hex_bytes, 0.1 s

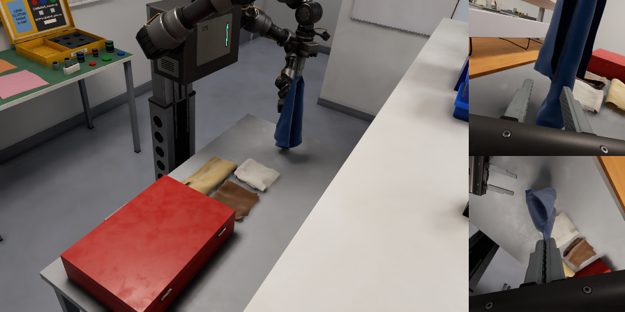R 273 538 1249, -1 100 -7, 51 -6 -86, 2. L 310 802 1357, 0 7 -100, -100 0 0, 39. Base. Camera 941, 4 60 80, 100 -7 0

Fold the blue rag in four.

800800800800800800FC680F7E686B800800800A61800800800
